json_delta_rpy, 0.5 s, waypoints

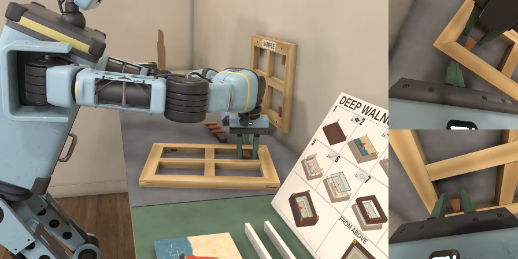R 592 -169 17, 0 1 -100, -97 24 0, 33. L 619 -76 18, 8 -58 -81, -99 -13 0, 0. Base. Camera 205 -1249 459, 19 93 -30, 98 -20 1

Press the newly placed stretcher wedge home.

{"right": {"position": {"x": -0.9, "y": -5.5, "z": 0.7}, "rotation": {"roll": -0.2, "pitch": -0.1, "yaw": -0.1}, "grip": 0.11}, "left": {"position": {"x": 0.1, "y": 0.2, "z": -0.2}, "rotation": {"roll": 0.7, "pitch": 0.1, "yaw": 0.2}}, "base": {"forward": 0.1, "left": 0.0, "turn_left": 0.0}}
